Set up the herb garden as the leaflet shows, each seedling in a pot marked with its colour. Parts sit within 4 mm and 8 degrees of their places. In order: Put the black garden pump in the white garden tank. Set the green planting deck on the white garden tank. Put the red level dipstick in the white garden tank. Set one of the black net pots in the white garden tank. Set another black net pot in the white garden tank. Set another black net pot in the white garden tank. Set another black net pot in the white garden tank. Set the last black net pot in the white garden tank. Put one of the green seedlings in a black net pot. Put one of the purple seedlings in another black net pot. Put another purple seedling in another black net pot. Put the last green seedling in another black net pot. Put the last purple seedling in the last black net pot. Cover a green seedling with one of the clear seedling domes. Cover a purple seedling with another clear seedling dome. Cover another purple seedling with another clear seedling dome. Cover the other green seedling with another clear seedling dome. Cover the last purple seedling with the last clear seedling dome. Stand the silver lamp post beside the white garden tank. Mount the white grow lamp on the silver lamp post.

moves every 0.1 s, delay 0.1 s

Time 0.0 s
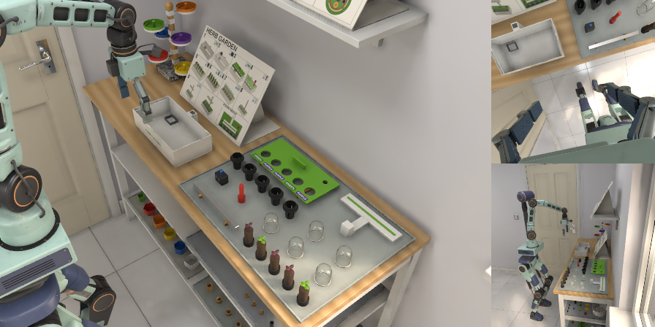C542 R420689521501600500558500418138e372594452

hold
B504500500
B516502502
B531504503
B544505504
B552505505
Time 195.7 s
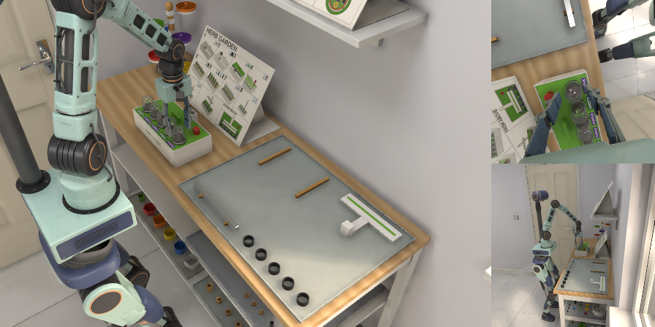C542 R443726552499600502420500440055e407599496

R517484469511500508500
R522500459513500509494
R524510456514500510500
R524514457514500510495
R524516457514500510500
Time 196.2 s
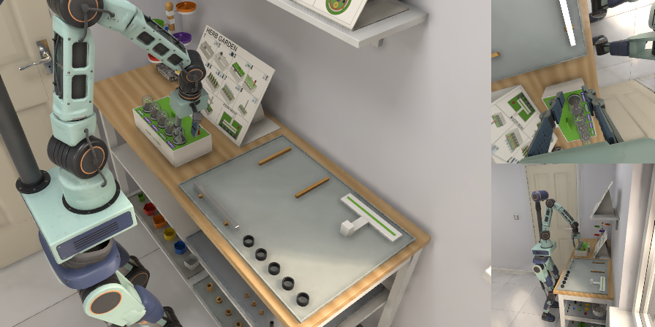C542 R456726529480594528420500441040e414596483

R524517457513500510500
R524518457513499510500
R523519458514499509500e558524502
R523520458514500509500
R523520458513500509500
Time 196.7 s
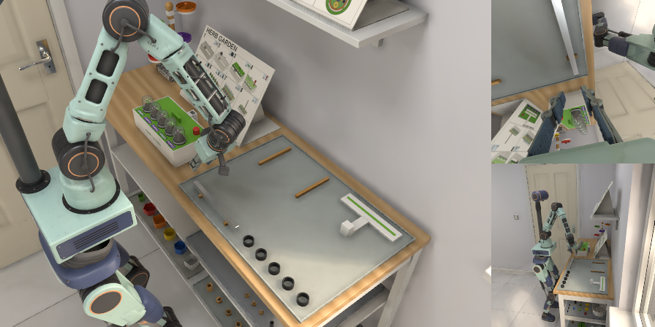C542 R469736506463577551420500441040e443608483

R521520460513500509500
R519520463512500509500
R514516472509500507500
R509511482506500504500
R504506492
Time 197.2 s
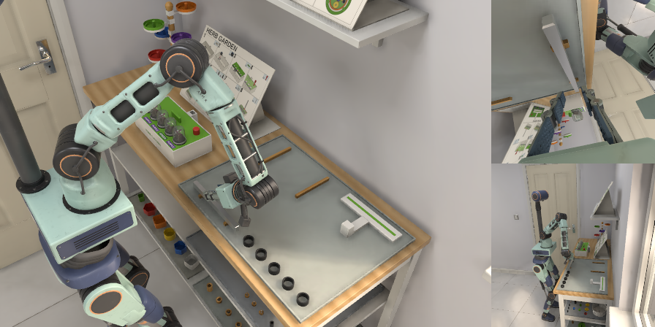C542 R477744491453562563420500440040e468628471

R501502498500500500500
hold
hold
R498511500
R496521500500499500500
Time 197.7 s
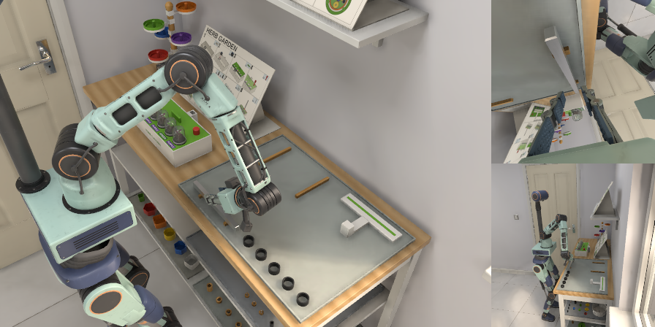C542 R477746490453562563420500440040e469630471

R498524500
R499522500
R499516500
R500509500
hold
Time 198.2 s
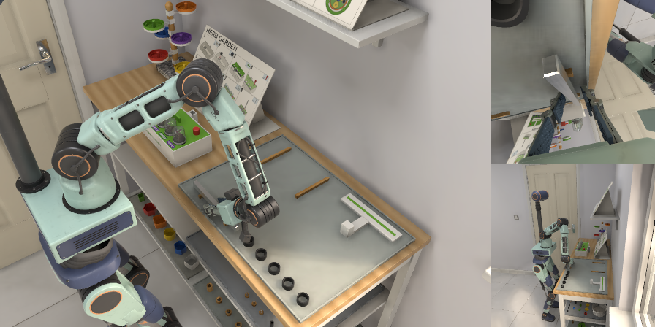C542 R476756490452561563420500440040e474637470

R500501500
R500500500500500500460
hold
hold
hold
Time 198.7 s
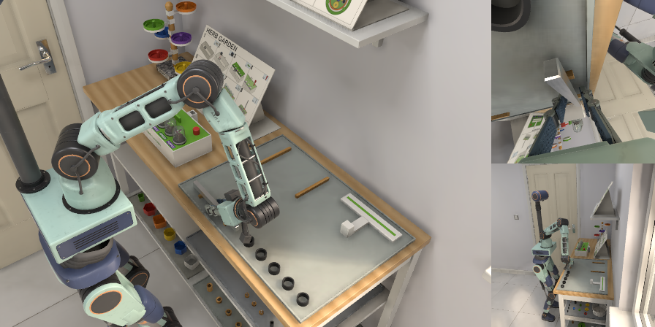C542 R476756490452561563420500440014e474637470

hold
hold
hold
hold
R500488500499500499500
R500475501497500498500
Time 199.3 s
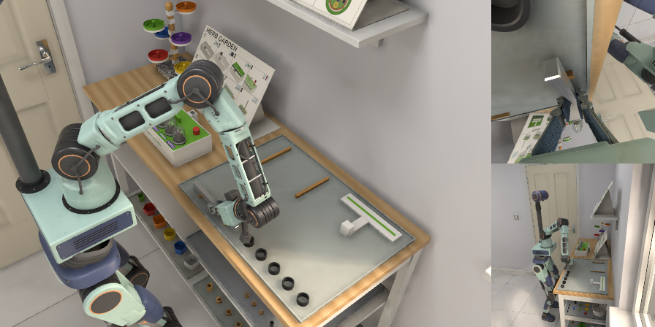C542 R476755490453562563420500440013e473636471

R498463505493500495500
R498456509489500492500
R496453516487500491500
R494454522487500491500
R493458527487500491500
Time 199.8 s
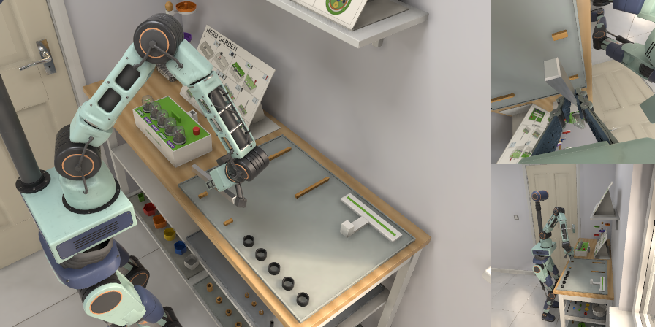C542 R474729498466582547420501440013e446609479

R492462532487499491500
R491465536487499491500
R490468539487500491500
R490472541487500491500
R490475543487500491500
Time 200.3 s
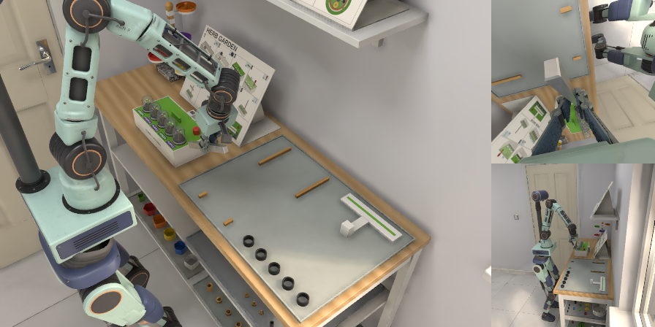C542 R469712519483596523421500439013e415596478

R489478545487501491500
R488480546487501490500
R488482547486500490500
R488485547486500491500
R488488547487501491500
